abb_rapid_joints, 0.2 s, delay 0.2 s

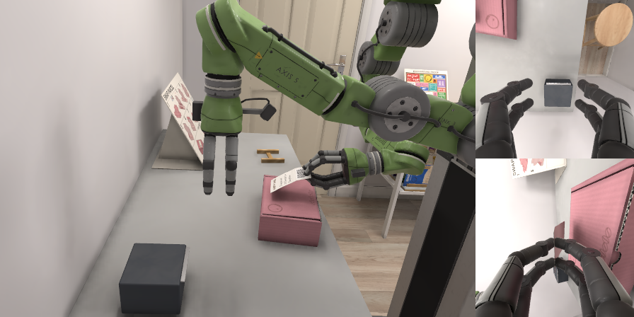R joints -89 -51 40 102 64 121 49, 324 -53 151, 96 -14 -26, -26 3 -97, 0, tips 18 -5 146, 18 5 146, -18 5 145, -18 -5 145. L joints 1 8 83 26 105 164 14, 559 205 260, 0 0 -100, 0 100 0, 70, tips 19 43 147, 18 -43 147, -18 -44 146, -18 43 147. Torso joints 738. Base. Camera 561 772 543, -5 -92 -40, -100 3 6
T_ROB_R: MoveAbsJ [-89.4,-51.1,40.4,101.7,63.5,120.8,49.5], vmax, fine, tool0;
T_ROB_R: g_MoveTo 0.0;
T_ROB_R: Set_thumb [18.3,-4.8,145.7];
T_ROB_R: Set_index [18.4,5.1,145.8];
T_ROB_R: Set_middle [-18.4,4.9,145.3];
T_ROB_R: Set_ring [-18.4,-5.1,145.3];
T_ROB_L: MoveAbsJ [0.8,8.5,83.4,26.3,105.0,164.4,14.4], vmax, fine, tool0;
T_ROB_L: g_MoveTo 70.5;
T_ROB_L: Set_thumb [18.8,43.4,146.8];
T_ROB_L: Set_index [18.4,-43.0,146.8];
T_ROB_L: Set_middle [-18.4,-43.9,146.5];
T_ROB_L: Set_ring [-18.4,43.3,146.5];
Set_torso [738.4];
Set_base [0.0,0.0,0.0];

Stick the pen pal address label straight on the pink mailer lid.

T_ROB_R: MoveAbsJ [-86.4,-50.1,39.2,102.5,74.3,117.2,51.2], vmax, fine, tool0;
T_ROB_R: Set_thumb [18.3,18.7,130.8];
T_ROB_R: Set_index [18.4,-28.9,121.9];
T_ROB_R: Set_middle [-18.4,-28.1,122.2];
T_ROB_R: Set_ring [-18.4,27.6,122.6];
T_ROB_L: MoveAbsJ [0.7,8.4,83.4,26.3,105.0,164.4,14.4], vmax, fine, tool0;
T_ROB_L: g_MoveTo 70.7;
T_ROB_L: Set_index [18.4,-43.3,146.8];
T_ROB_L: Set_ring [-18.4,43.1,146.5];
Set_base [-0.1,0.0,0.0];
